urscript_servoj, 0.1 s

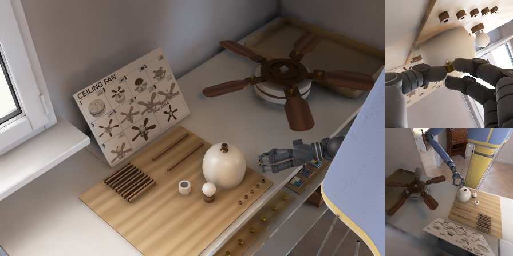R joints 38 50 -107 114 32 -8 -22, 540 -7 883, 57 77 -28, -63 63 46, 2, tips 0 -15 159, 15 15 160, -15 5 158. Torso joints 916. Base. Camera -250 747 1996, 64 -39 -66, -55 -84 -3
servoj([0.6672, 0.8710, -1.8620, 1.9948, 0.5665, -0.1406, -0.3897])
rq_move(252)
set_thumb([0.000, -0.015, 0.159])
set_index([0.015, 0.015, 0.160])
set_middle([-0.015, 0.005, 0.158])
set_torso([0.916])
set_base([0.000, 0.000, 0.0000])

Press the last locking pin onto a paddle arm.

servoj([0.6035, 0.8306, -1.8801, 1.9382, 0.6699, -0.0695, -0.5284])
rq_move(255)
set_thumb([0.000, -0.010, 0.156])
set_index([0.015, 0.008, 0.157])
set_base([0.000, 0.000, -0.0001])
